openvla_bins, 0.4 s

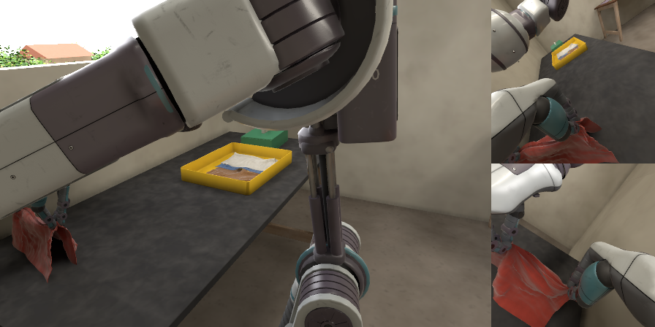R -663 123 979, 3 94 34, -47 31 -82, 0, tips 18 43 152, 27 59 153, 6 63 153. L -496 148 893, 3 93 35, -47 33 -82, 0, tips 20 -45 153, 30 -61 154, 6 -59 152. Base. Camera 565, -3 -94 -35

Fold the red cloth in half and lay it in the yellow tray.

142 95 118 129 130 128 0 128 128 128 128 128 128 128 128 128 142 95 117 126 130 129 0 128 128 128 128 128 128 128 128 128 128 128 128
